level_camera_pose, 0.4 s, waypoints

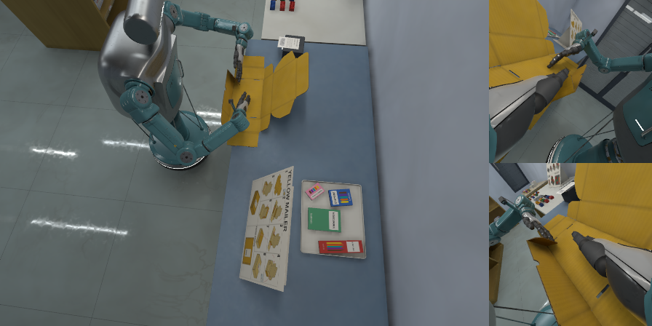R -98 1096 749, -65 47 59, 76 35 55, 29, tips 56 104 74, 27 143 97, 8 153 104. L -136 1089 973, -84 34 -42, -50 -16 85, 31, tips 55 -104 75, 27 -144 97, 4 -155 99. Base. Camera 1920, -3 93 35, 100 3 0
R475774437435547559576535555029t500500500i500500500m500500500 L466772493416534458450484585031t500500500i500500500m500500500 B500500500

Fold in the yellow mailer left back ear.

R475776437431544557572543554014m469491502 L475769509427534440433484573030m500502503
